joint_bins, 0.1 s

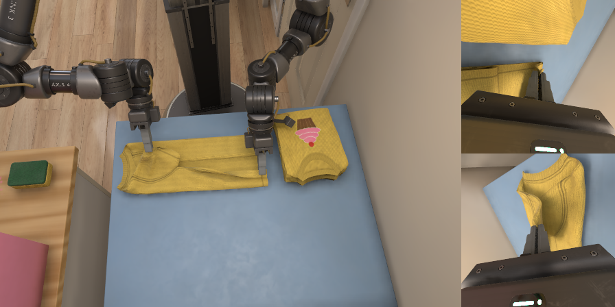R joints 39 40 -90 127 -57 -92 63, 381 -227 846, 65 -8 -75, -75 10 -66, 2. L joints 10 10 -53 98 35 -62 103, 502 75 801, 65 -9 -75, 75 -10 66, 4. Torso joints 835. Camera 808 -74 1687, -39 7 -92, 22 98 -1

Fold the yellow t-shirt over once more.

132 123 117 123 120 126 145 9 127 128 128 127 127 129 129 0 128
